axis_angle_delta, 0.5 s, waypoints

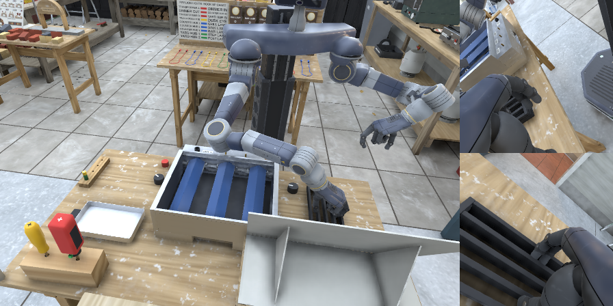R 559 -19 38, 0 0 -100, 34 94 0, 52, tips 15 14 125, 23 81 125, 6 81 125, -10 40 59, -21 40 53. L 400 219 172, 0 0 -100, 34 94 0, 66, tips 15 -6 125, 24 -87 126, 6 -87 125, -10 -40 66, -21 -39 60. Base. Camera 1122 -487 761, -77 18 -61, 19 98 4

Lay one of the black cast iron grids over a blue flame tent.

right position: -0.4 -1.9 11.6; rotation: 0.09 -1.00 -0.01 0.1; gripper: 3.7; thumb: 0.3 4.0 -1.2; index: -0.2 -2.0 -0.4; middle: 0.0 -2.0 -0.5; ring: -0.1 0.1 -0.3; little: 0.0 0.1 -0.2
left position: 0.0 0.0 0.0; rotation: 0.93 -0.38 0.01 0.1; gripper: 6.6; thumb: 0.0 0.0 0.0; index: 0.0 0.0 0.0; middle: 0.0 0.0 0.0; ring: 0.0 0.0 0.0; little: 0.1 0.0 -0.1
base: 0.0 0.0 0.0
